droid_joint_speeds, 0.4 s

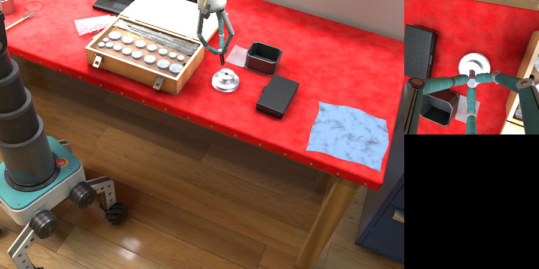R joints 111 -24 134 118 98 36 -3, 517 -411 144, 10 -24 -97, 1 97 -24, 13, tips 0 -11 199, 12 6 199, -12 6 199. Torso joints 414. Base. Camera -362 -1044 988, 52 40 -76, 66 -75 6

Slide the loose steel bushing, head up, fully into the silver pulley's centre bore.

[0.06, 0.03, 0.14, 0.00, 0.05, -0.17, -0.04, 1.00, 0.000, 0.000, 0.000, 0.001, 0.003, 0.000, 0.001, 0.003, 0.001, 0.001, 0.000, 0.000, 0.000]
